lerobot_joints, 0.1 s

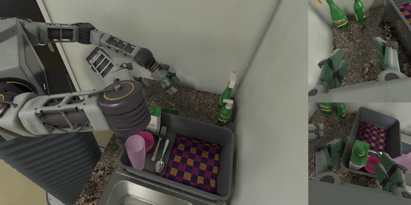R joints 110 38 -112 134 -117 107 137, 465 -184 275, 52 -50 -69, -70 -71 -1, 90. L joints 67 20 -80 84 49 -43 -153, 702 -108 161, 54 -52 -66, -69 -72 1, 76. Torso joints 498. Camera 260 -733 893, 30 58 -76, 89 -45 0
{"right_j1.pos": 110.1, "right_j2.pos": 38.4, "right_j3.pos": -111.9, "right_j4.pos": 134.3, "right_j5.pos": -116.6, "right_j6.pos": 106.9, "right_j7.pos": 137.0, "right_grip.pos": 80, "left_j1.pos": 67.3, "left_j2.pos": 20.4, "left_j3.pos": -80.5, "left_j4.pos": 83.7, "left_j5.pos": 49.1, "left_j6.pos": -43.3, "left_j7.pos": -153.1, "left_grip.pos": 68, "t1.pos": 498.1}

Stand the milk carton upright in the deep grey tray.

{"right_j1.pos": 113.3, "right_j2.pos": 35.2, "right_j3.pos": -112.7, "right_j4.pos": 134.4, "right_j5.pos": -112.2, "right_j6.pos": 106.2, "right_j7.pos": 139.9, "right_grip.pos": 80, "left_j1.pos": 67.3, "left_j2.pos": 20.4, "left_j3.pos": -80.5, "left_j4.pos": 83.7, "left_j5.pos": 49.0, "left_j6.pos": -43.3, "left_j7.pos": -153.1, "left_grip.pos": 68, "t1.pos": 498.4}
